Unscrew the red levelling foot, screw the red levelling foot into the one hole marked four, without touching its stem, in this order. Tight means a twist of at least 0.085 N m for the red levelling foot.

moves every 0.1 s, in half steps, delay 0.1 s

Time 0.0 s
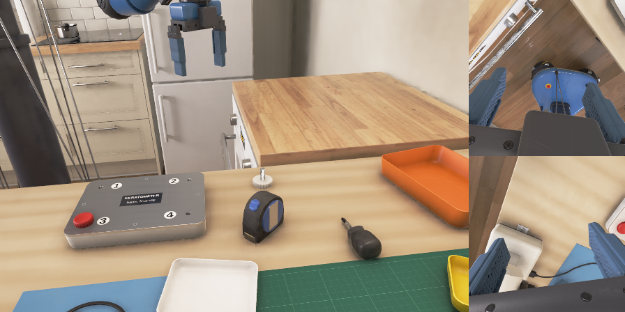C528 R390548348500600500575500567094e343510409 L480548435500600500426500433094e426513489

hold
B501501500
B504503500
B509505500
B513507500
B516510500
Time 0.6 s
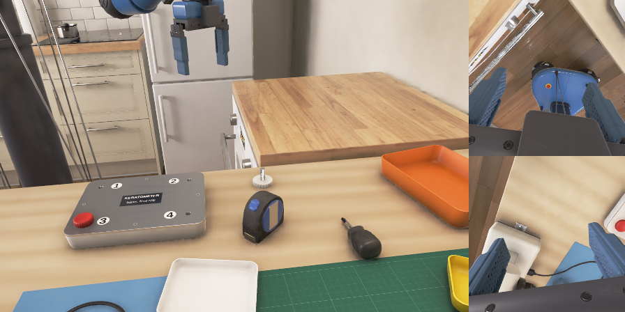C528 R392547347500600500575500567094e345510408 L483547435500600500426500433094e428513488

B520513500
B523514500
B525515500
L500500500 B527517500
B529518500
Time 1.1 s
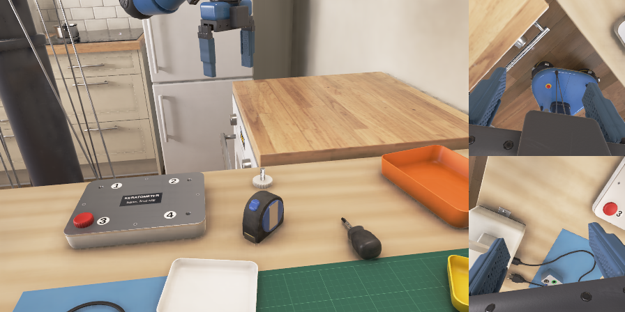C528 R407547343500600500575500567094e358510405 L497547430500600500426500433094e441513484

B530518500
B531519500
B531519500
B530519500
B529518500
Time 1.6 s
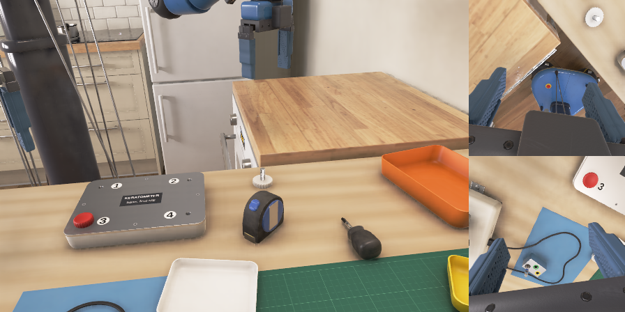C528 R426548337500600500575500567094e377510399 L516548424500600500426500433094e460513479

B527516500
B524515500
R496498501 B522514501
B519511500
B515509500
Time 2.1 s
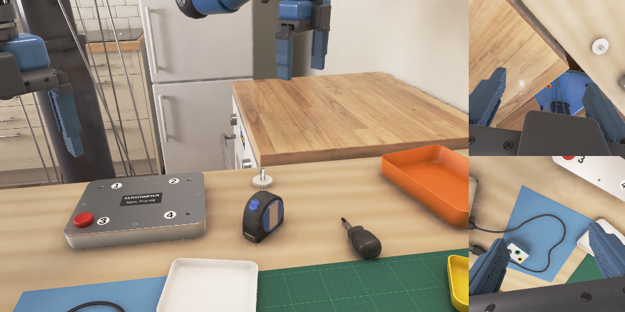C528 R442548332500600500574500567094e394510394 L532548420500600500426500433094e477513474

B511507500
B507504500
hold
hold
hold
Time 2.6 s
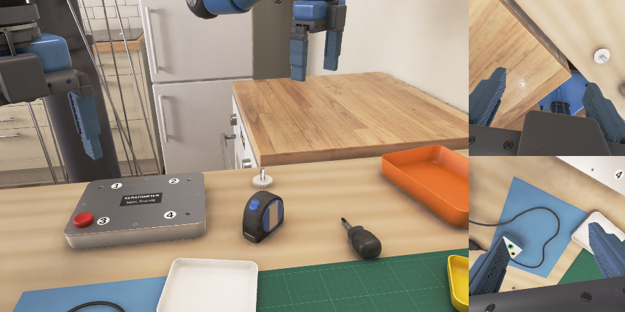C528 R447548331500600500575500567094e400510392 L537548418500600500426500433094e483513472

hold
hold
hold
R499506513500516500500
R492512530500532500500
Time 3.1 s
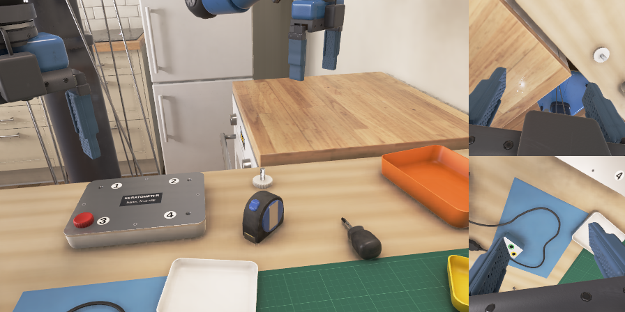C528 R446548331500600500576500565094e399510392 L537548419500600500426500433094e483513472

R487518544500542500500
R486522550500552500500
R485526556500560500500
R486528558500564500500
R486528560500566500500
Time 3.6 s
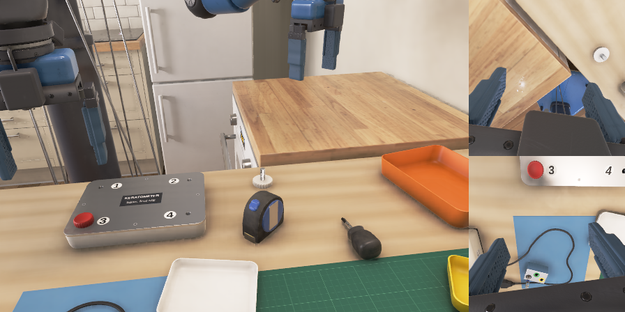C528 R443554345500600500598500522094e394518402 L537547419500600500426500433094e483513472

R484528559500566500500
R485526556500562500500
R486524552502556500500
R489520543502546500500
R491516533500536500500
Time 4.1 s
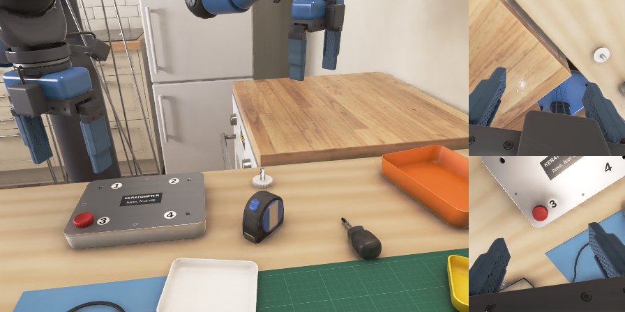C528 R439561360500600500593500464094e386524415 L537548419500600500426500433094e483513472

R495508517500520500500
R499502504
hold
hold
R498502498500520500461
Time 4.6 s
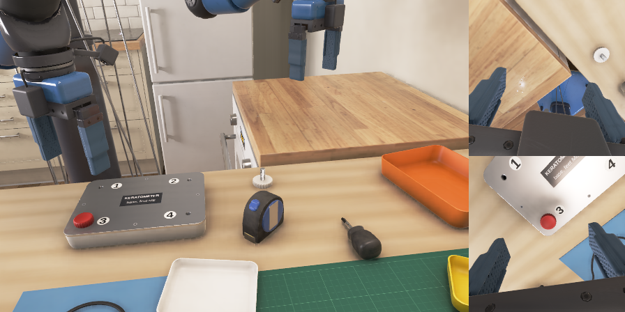C528 R438563363500600500588500453094e384526418 L537548419500600500426500433094e483513472

R497508496500544500500
R497514495500560500500
R496520493500572500500
R496526493500582500500
R496530493500588500500
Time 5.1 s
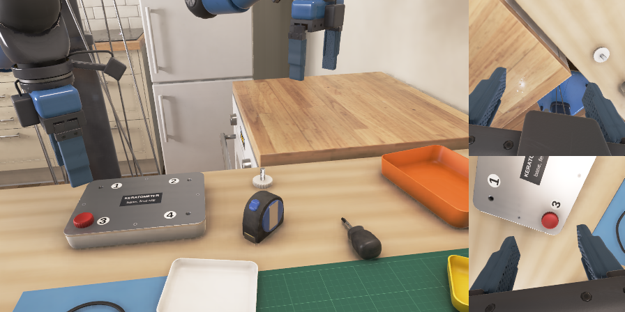C528 R437567362500600500552500415062e383526418 L537548419500600500426500433094e483513472

R495534495500592500500
R497536495500592500500
R497534496498586500500
R497532496498578500500
R498528498500564498500
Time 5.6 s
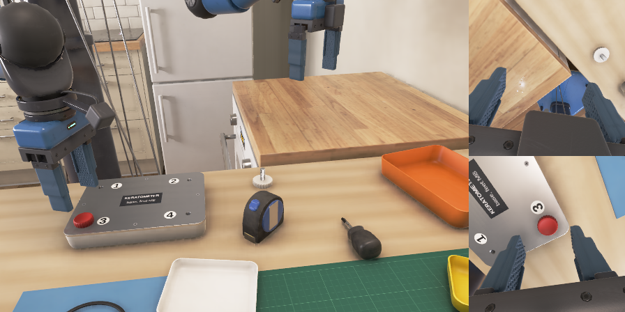C528 R436577360499600500470500405055e383526418 L537548419500600500426500433094e483513472

R500522498500550498500
R500512500500528500500
hold
hold
hold
hold
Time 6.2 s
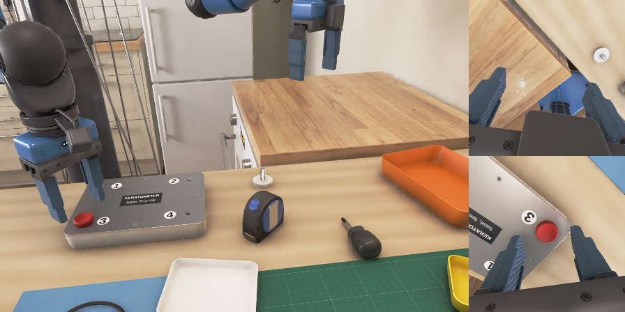C528 R436581360500600500442500418055e382526418 L537548419500600500426500433094e483513472

R500508500500500500495
R500518500
R500520500500500500495
R500520502
R500516502
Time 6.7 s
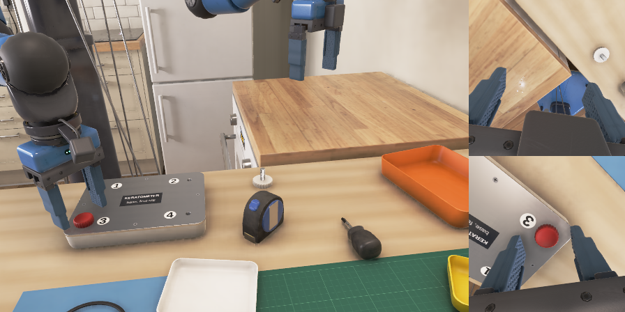C528 R436584360500600501442500418050e382526418 L537548419500600500426500433094e483513472

R500512500500500500495
R500508500
R500504500498500500495
hold
hold
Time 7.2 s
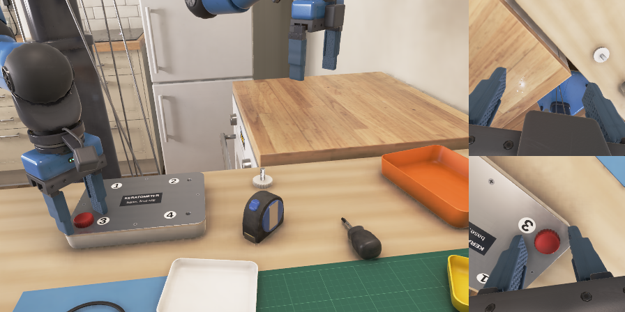C528 R436587360500600500442500418045e382526419 L537548419500600500426500433094e483513472

R498500500500500500495
hold
R500500500500500500495
hold
R500498500500500500495
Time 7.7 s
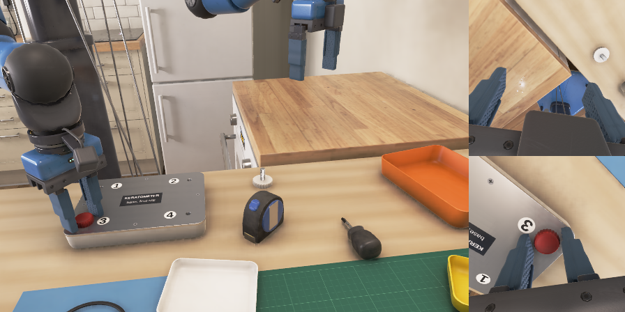C528 R436587360500600500442500418035e382526419 L537548419500600500426500433094e483513472

hold
R500500500500500500495
hold
R500500500500500500495
R500500500502500500504
hold
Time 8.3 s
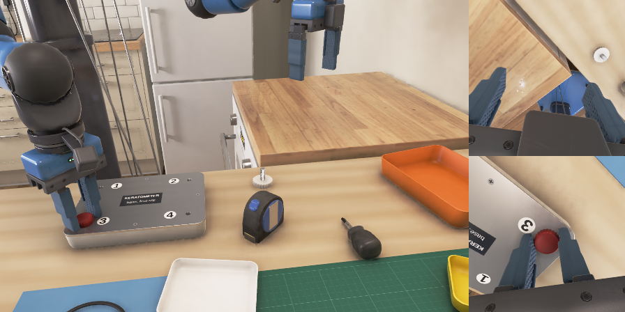C528 R436587360500600500442500418029e382526419 L537548419500600500426500433094e483513472

hold
R500500500500486498500
R500500500500468498500
R500500502500448500500
R500500502500430500500
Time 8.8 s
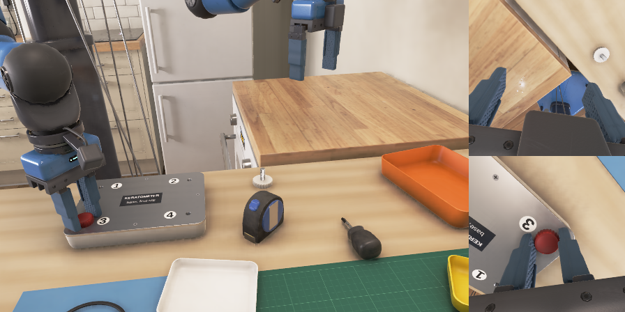C528 R436587360500600500452500412029e382526419 L537548419500600500426500433094e483513472

R500500500500410500500
R498500500500398500500
R498500500500394500500
R500500500500392500500
R500500500500392500500
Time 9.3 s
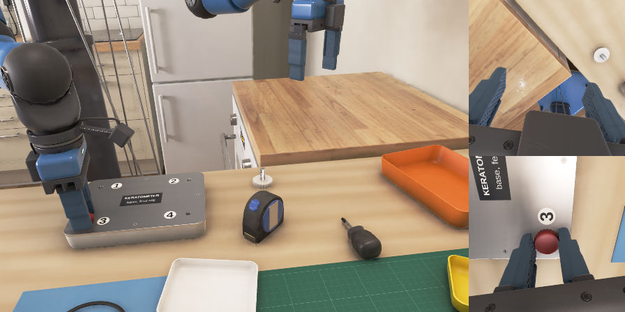C528 R436587360500600500536500407029e382526419 L537548419500600500426500433094e483513472

R500500500500392500500
R500500500500392500500
R500500500500392500500
R500500500500392500500
R500500500500392500500
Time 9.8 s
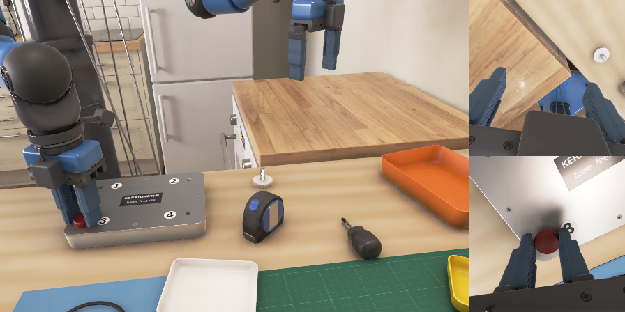C528 R436587360500600500599500484029e382526419 L537548419500600500426500433094e483513472

R500500500500392500500
R500500500500392500500
R500500500500392500500
R500500500500392500500
R500500500500392500500
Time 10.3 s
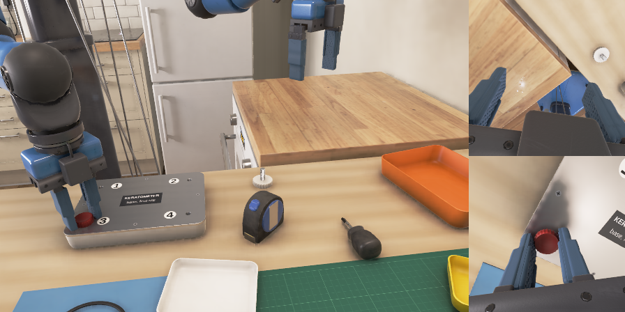C528 R436587360500600500563500578029e382526419 L537548419500600500426500433094e483513472

R500500500500392500500
R500500500500392500500
R500500500500392500500
R500500500500392500500
R500500502500392500500
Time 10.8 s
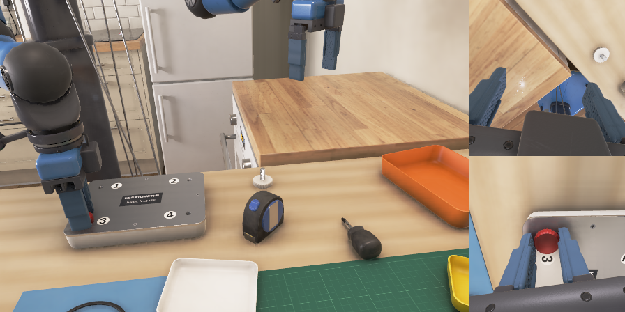C528 R436587360500600500464500593029e382526419 L537548419500600500426500433094e483513472

R500500502500392500500
R500500502500392500500
R500500502500392500500
R500500502500394500500
R500500502500394500500
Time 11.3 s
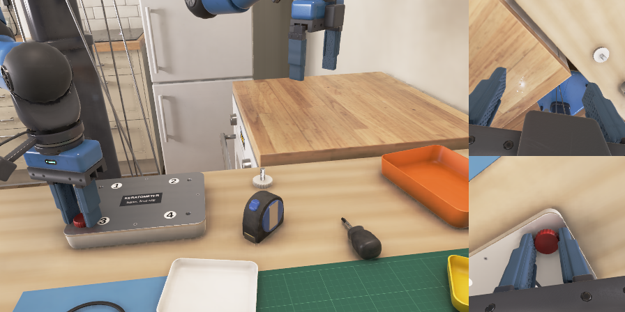C528 R436587360500600500401500516029e382526419 L537548418500600500426500433094e483513472

R500500502500400500510
R500500502500438500508
R500500502500478500500
hold
hold
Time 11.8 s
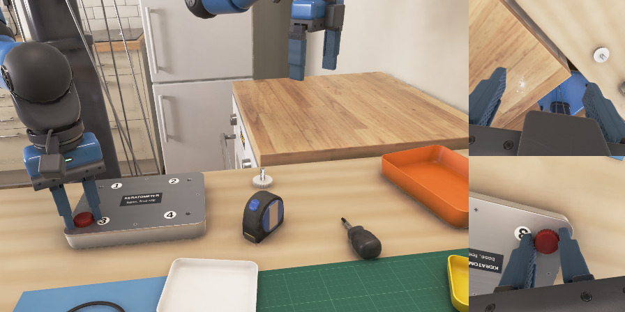C528 R436587360500600500414500449035e382526419 L537548418500600500426500433094e483513472

hold
hold
hold
hold
R498498500500548500500
R500498500500594500500
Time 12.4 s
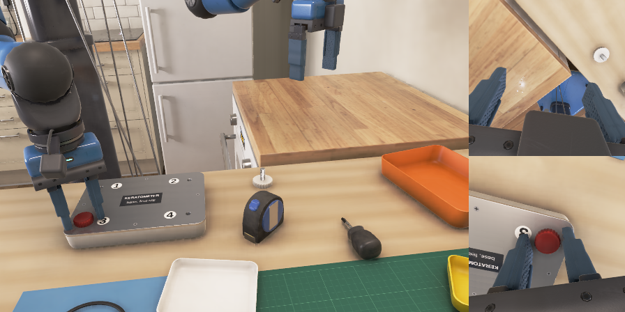C528 R436587360500600500411500454037e382526419 L537548419500600500426500433094e483513472

R500500500500606500500
R500500500500608500500
R500500500500608500500
R500498500500608500500
R500498500500608500500
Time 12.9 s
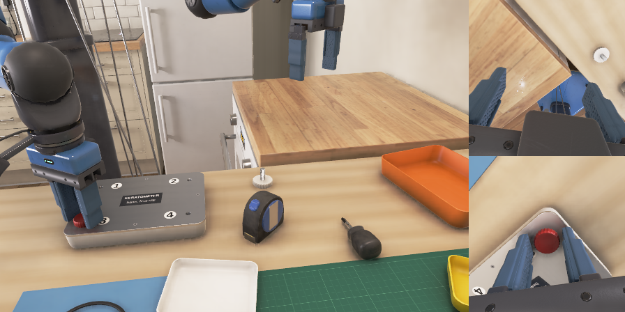C528 R436587360500600500415500553037e382526419 L537548419500600500426500433094e483513472

R500500500500608500500
R500500500500608500500
R500500500500608500500
R498500500500606500500
R498498500500608500500
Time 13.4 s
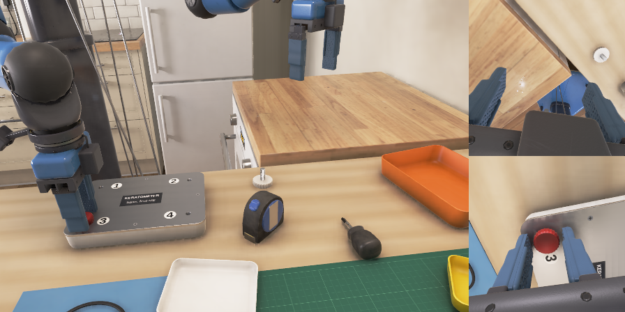C528 R436587360500600500503500600037e382526419 L537548419500600500426500433094e483513472

R500498500500608500500
R500500500500608500500
R500500500500608500500
R500500500500606500500
R500500500500608500500
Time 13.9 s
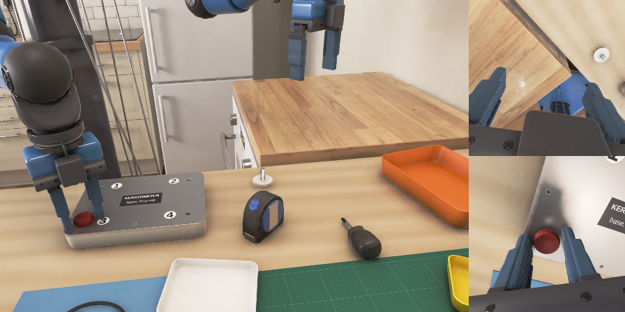C528 R436587360500600500588500548037e382526419 L537548419500600500426500433094e483513472

R500498500500608500500
R500498500500606500500
R500500500500608500500
R500500500498608500500
R500498500498608500500
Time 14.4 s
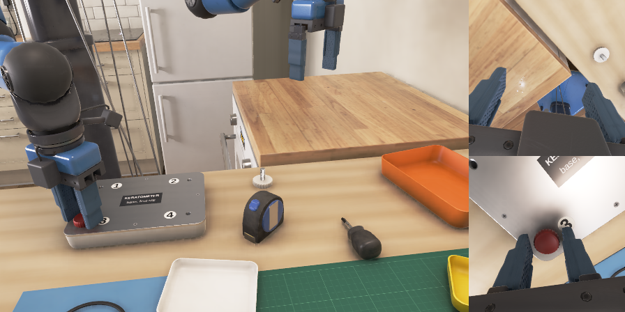C528 R436587360500600501585501448037e382526418 L537548419500600500426500433094e483513472

R500500502500608498500
R498500502500608498500
R498500500500608500500
R500500500500608500495
R500498500500608500500
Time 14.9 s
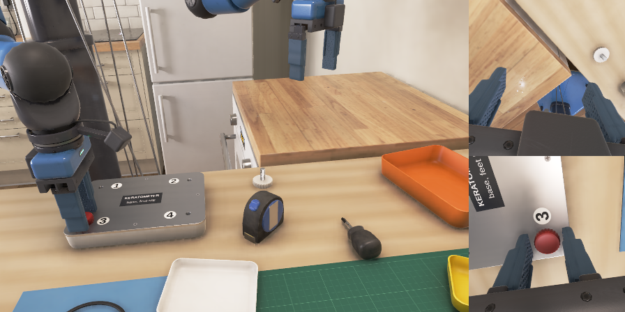C528 R436587360500600500498500400037e382526419 L537548419500600500426500433094e483513472

R500498500500600500495
R500500500500560500495
R500500500500520500495
hold
R500500500500500500495
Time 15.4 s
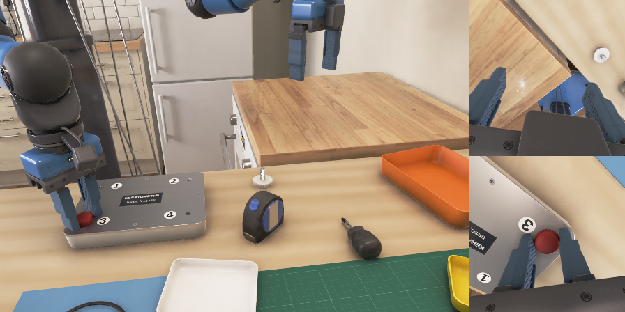C528 R436587360500600500442500418030e382526419 L537548419500600500426500433094e483513472

hold
R500500500500500500495
hold
R500500500500500500504
hold
R500500500500492500500
R500500500500452500500
R500500500500412500500
R500500500500396500500
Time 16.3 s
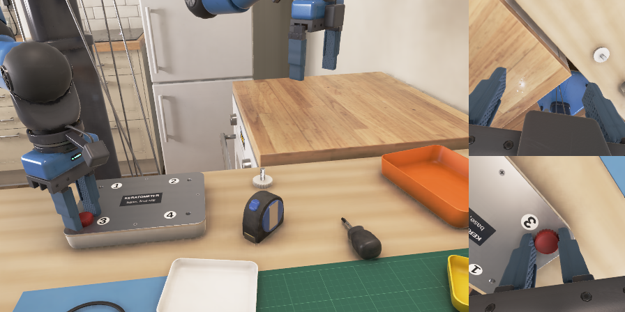C528 R436587360500600500465500406029e382526419 L537548419500600500426500433094e483513472

R500500500500394500500
R500500500500392500500
R500500500500392500500
R500500500500392500500
R500500500500392500500
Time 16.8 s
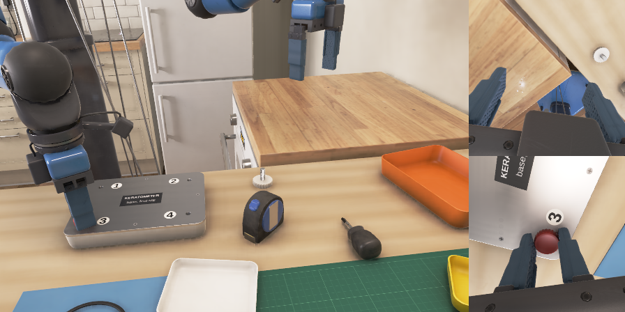C528 R436587360500600500563500422029e382526419 L537548419500600500426500433094e483513472

R500498500500392500500
R500498500500392500500
R500498500500392500500
R500498500500392500500
R500498500500392500500
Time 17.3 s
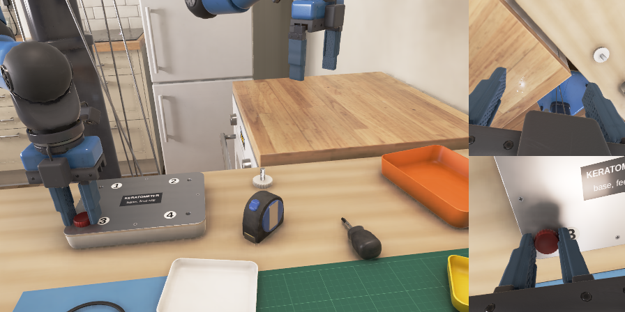C528 R436587360500600500599500516029e382526419 L537548419500600500426500433094e483513472

R500498500500392500500
R500498500500392500500
R500498500500392500500
R500498500500392500500
R500498500500392500500
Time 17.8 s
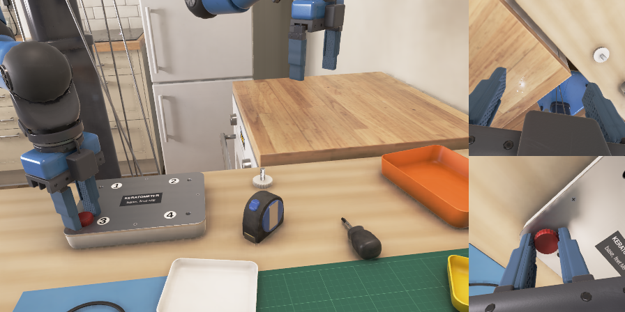C528 R436587360500600500536500593029e382526419 L537548419500600500426500433094e483513472

R500498500500392500500
R500498502500392500500
R500498502500394500500
R500498502500392500500
R500498502500392500500
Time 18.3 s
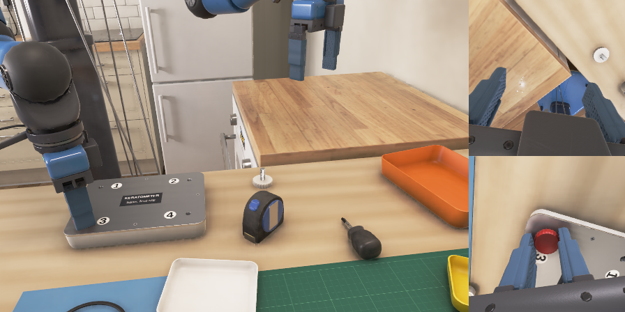C528 R436586360500600500438500578029e382526419 L537548418500600500426500433094e483513472

R500498502500392500500
R500498502500392500500
R500498502500392500500
R500498502500392500500
R500498502500400500510
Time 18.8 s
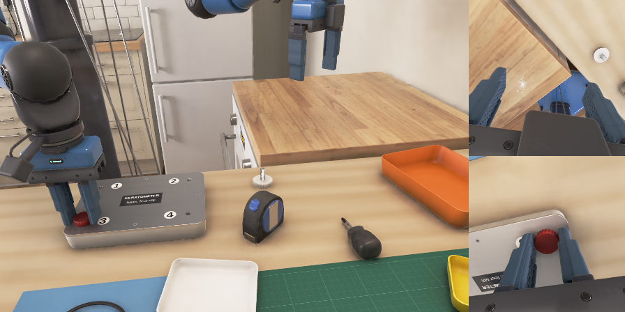C528 R436586360500600500401500485029e382526419 L537548418500600500426500433094e483513472

R500498502500438500508
hold
hold
R498500500
hold
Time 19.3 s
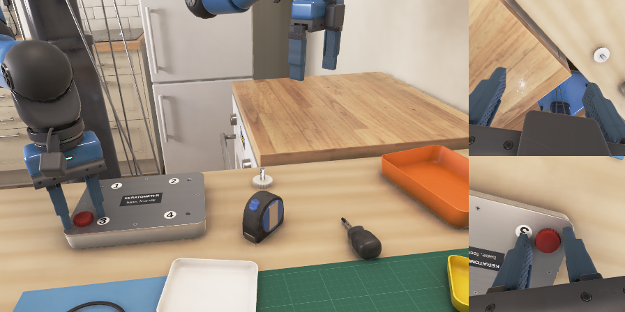C528 R436586360500600500414500449037e382526419 L537548419500600500426500433094e483513472

hold
hold
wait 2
R500500500500546500500
R500500500500592500500
R500498500500606500500
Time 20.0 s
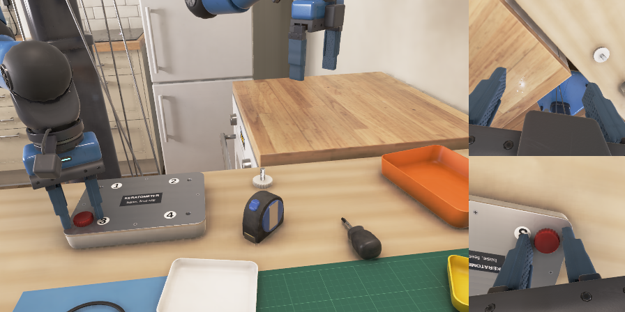C528 R436586360500600500407500463037e382526419 L537548419500600500426500433094e483513472

R500498500500608500500
R500500500500608500500
R500500500500608500500
R500500500500608500500
R500500500500608500500
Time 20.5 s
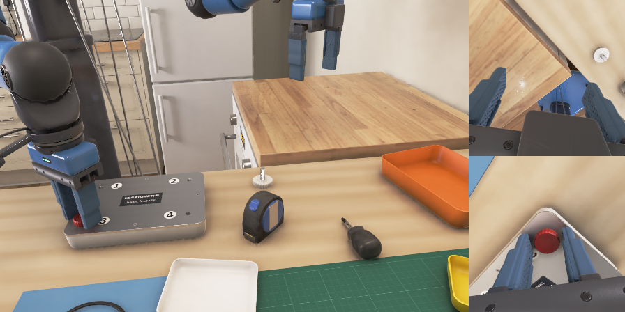C528 R436586360500600500421500561037e382526419 L537548419500600500426500433094e483513472

R500500500500606500500
R500500500500606500500
R500500500500608500500
R498498502500608500500
R498498502500608500500
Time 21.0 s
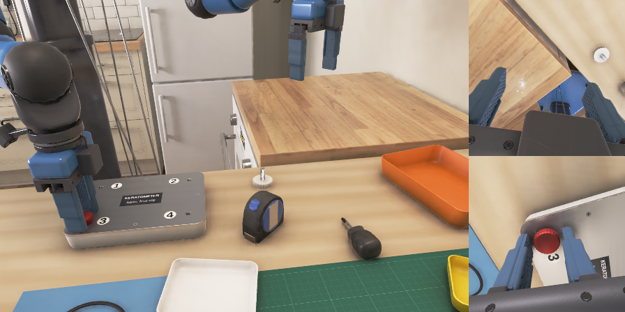C528 R436587360500600500513500599037e382526419 L537548419500600500426500433094e483513472

R500500500500608500500
R500500500500608500500
R500500500500608500500
R500500500500608500500
R500500500500608500500
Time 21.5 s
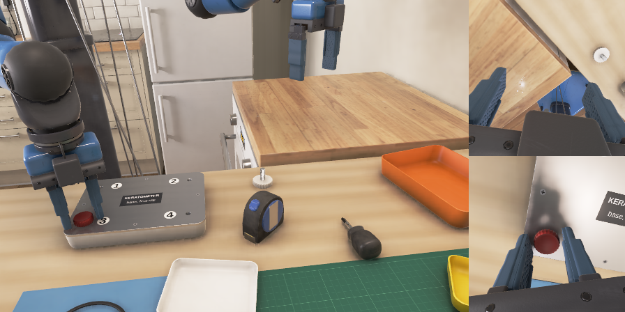C528 R436587360500600500592500538037e382526419 L537548419500600500426500433094e483513472

R500500500500608500500
R500500500500608498500
R500498500500608498500
R498498500500608500500
R498500500500608500500
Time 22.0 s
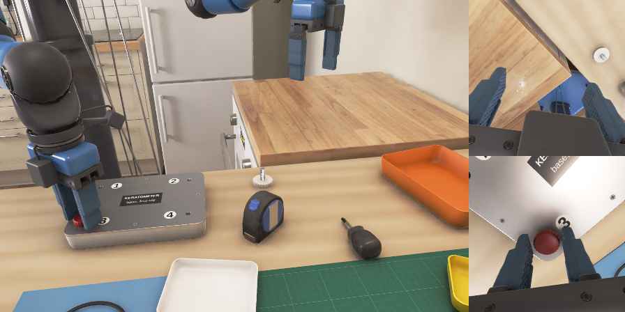C528 R436587360500600500579500439037e382526419 L537548419500600500426500433094e483513472

R500500500500608500500
R500500500500608500500
R500500500500606500495
R500500502500608500500
R500500502500600500495
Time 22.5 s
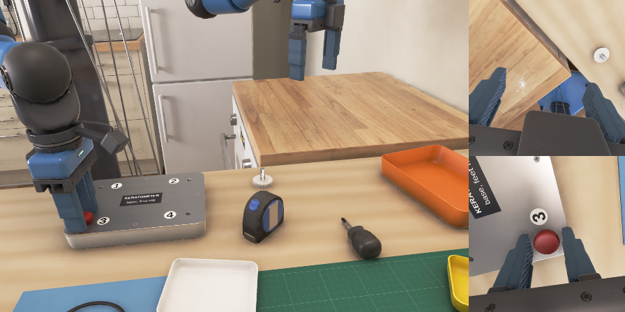C528 R436587360500600500487500401037e382526419 L537548419500600500426500433094e483513472

R500500500500560500500
R500500500500520500500
R500498500500504500495
hold
R500498500500498500495
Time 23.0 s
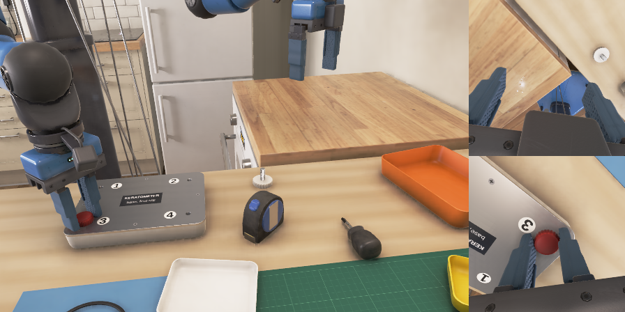C528 R436587360500600500442500418029e382526419 L537548419500600500426500433094e483513472

hold
R500498500500500500495
hold
R500498500500500500504
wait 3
R498496502
hold
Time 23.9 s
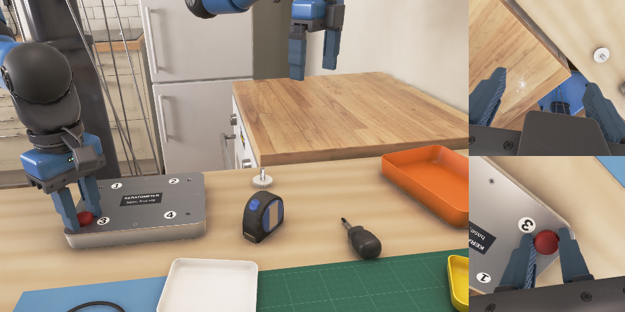C528 R436587360500600500443500418029e382526419 L537548419500600500426500433094e483513472

hold
hold
R498496500500454500500
R498496500500408500500
R500496500500394500500
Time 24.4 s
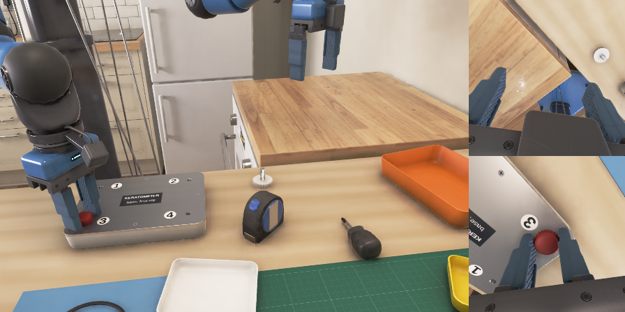C528 R436587360500600500465500406029e382526419 L537548418500600500426500433094e483513472

R500496500500392500500
R498496500500392500500
R498496500500392500500
R498496500500392500500
R498496500500392500500
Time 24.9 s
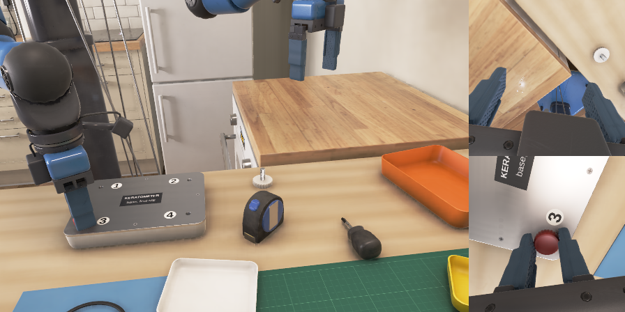C528 R436587360500600500563500422029e382526419 L537548418500600500426500433094e483513472

R500496500500392500500
R500496500500392500500
R500496500500392500500
R500496500500392500500
R500496500500392500500
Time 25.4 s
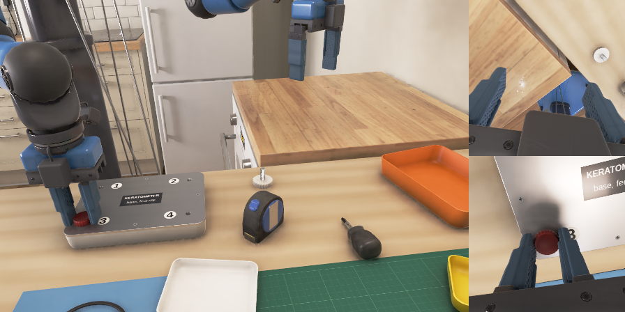C528 R436587360500600500599500516029e382526419 L537548418500600500426500433094e483513472

R500496500500394500500
R500496500500392500500
R500496500500392500500
R500496500500392500500
R500496500500392500500
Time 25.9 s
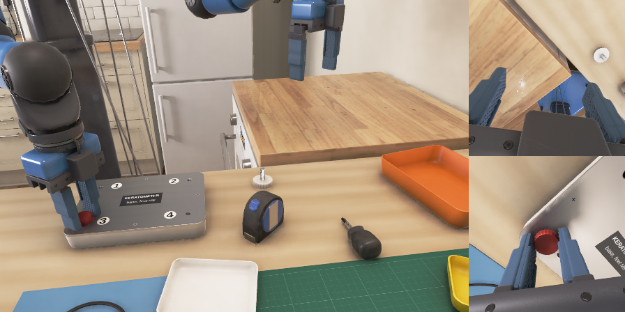C528 R436587360500600500536500593029e382526419 L537548418500600500426500433094e483513472

R500496500500392500500
R500496500500392500500
R500496502500392500500
R500496502500392500500
R500496502500392500500
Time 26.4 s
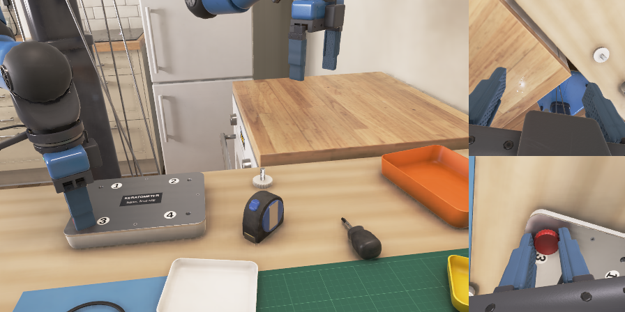C528 R436587360500600500437500578029e382526419 L537548418500600500426500433094e483513472

R500496502500392500500
R500496502500392500500
R500496502500392500500
R500496502500392500500
R500496502500400500510
